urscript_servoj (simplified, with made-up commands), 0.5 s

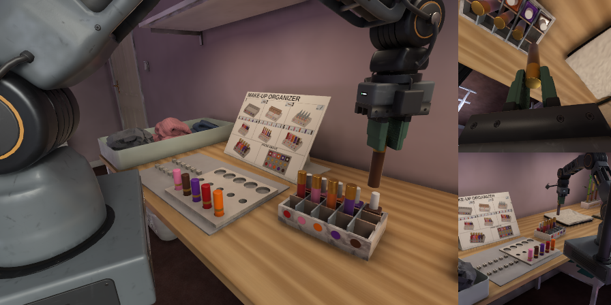R joints 8 41 76 0 63 -76, 604 -79 224, 0 0 -100, 93 -37 0, 20. Torso joints 517. Base. Camera 196 -352 358, 34 88 -33, 93 -38 -5
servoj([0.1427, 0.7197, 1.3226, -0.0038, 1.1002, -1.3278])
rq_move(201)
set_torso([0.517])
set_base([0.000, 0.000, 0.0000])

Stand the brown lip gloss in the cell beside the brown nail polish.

servoj([0.1426, 0.8230, 1.3641, -0.0038, 0.9562, -1.3271])
rq_move(255)
set_base([0.000, 0.000, -0.0002])
